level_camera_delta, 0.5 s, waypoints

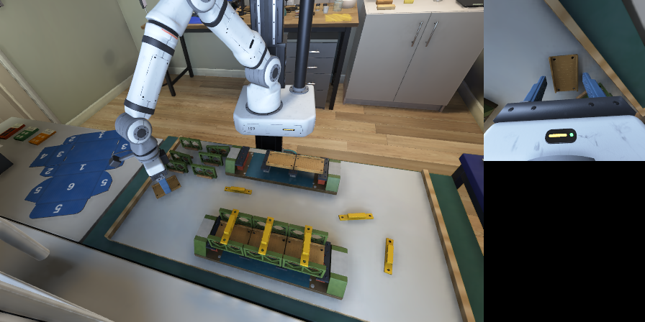R -315 554 468, 0 100 0, -53 0 85, 72. Camera 599, -7 72 70, 100 10 0

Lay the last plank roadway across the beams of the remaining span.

R500520500500500500500
